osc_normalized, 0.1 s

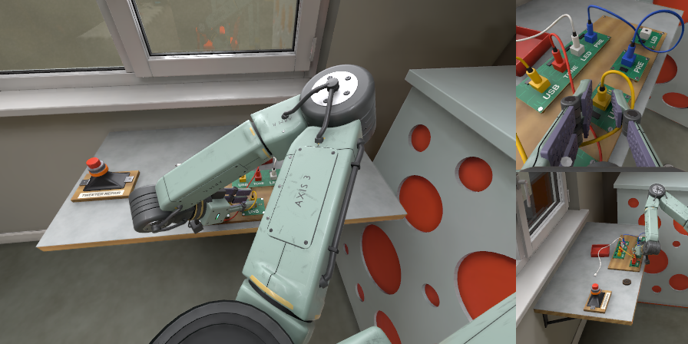R 566 -140 58, 18 -82 -55, -98 -22 0, 24. Camera 230 -32 528, 64 -27 -72, -39 -92 0

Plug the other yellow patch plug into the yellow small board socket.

[-0.007, 0.015, 0.075, 0.000, 0.000, 0.000, 0.60]
